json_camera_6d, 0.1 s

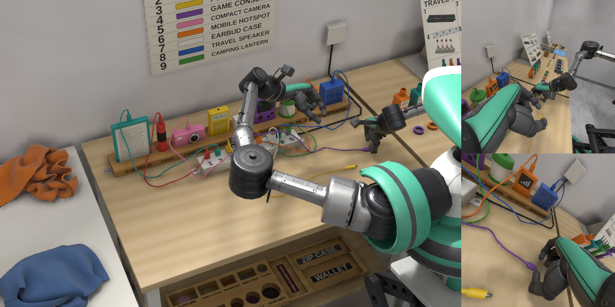R 428 -23 1970, 0 74 67, -7 -67 74, 15, tips 17 26 106, 17 68 108, 7 44 74, -10 40 66, -22 39 59. L 244 -104 1746, 63 76 18, -52 58 -63, 11, tips 16 -28 125, 15 -65 126, 6 -43 74, -10 -40 66, -21 -39 60. Base. Camera 1324, 1 -74 -67
{"right": {"position": [0.428, -0.023, 1.970], "rotation": [-0.997, 0.048, -0.057, -0.075, -0.670, 0.739], "gripper": 0.015, "thumb": [0.017, 0.026, 0.106], "index": [0.017, 0.068, 0.108], "middle": [0.007, 0.044, 0.074], "ring": [-0.010, 0.040, 0.066], "little": [-0.022, 0.039, 0.059]}, "left": {"position": [0.244, -0.104, 1.746], "rotation": [0.579, -0.306, -0.756, -0.518, 0.578, -0.631], "gripper": 0.011, "thumb": [0.016, -0.028, 0.125], "index": [0.015, -0.065, 0.126], "middle": [0.006, -0.043, 0.074], "ring": [-0.010, -0.040, 0.066], "little": [-0.021, -0.039, 0.060]}, "base": [0.000, 0.000, 0.000]}

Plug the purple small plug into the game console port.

{"right": {"position": [0.428, -0.011, 1.981], "rotation": [-0.997, 0.047, -0.056, -0.073, -0.670, 0.738], "gripper": 0.015, "thumb": [0.017, 0.026, 0.106], "index": [0.016, 0.068, 0.108], "middle": [0.007, 0.044, 0.074], "ring": [-0.010, 0.040, 0.067], "little": [-0.021, 0.040, 0.059]}, "left": {"position": [0.244, -0.104, 1.746], "rotation": [0.579, -0.306, -0.756, -0.518, 0.578, -0.631], "gripper": 0.011, "thumb": [0.016, -0.028, 0.125], "index": [0.015, -0.065, 0.125], "middle": [0.006, -0.043, 0.075], "ring": [-0.010, -0.041, 0.066], "little": [-0.021, -0.039, 0.059]}, "base": [0.000, 0.000, 0.000]}
